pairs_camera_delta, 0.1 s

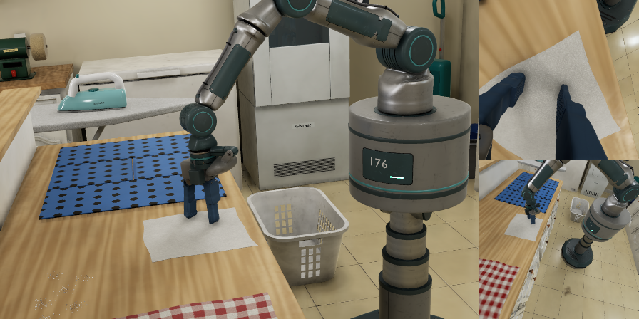R -69 143 1570, 12 96 26, 82 5 -57, 58. Camera 1459, -6 -95 -31

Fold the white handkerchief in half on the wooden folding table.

position x=+1 y=-4 z=+0 rotation rx=-0.2 ry=+0.3 rz=-0.4 grip=+1
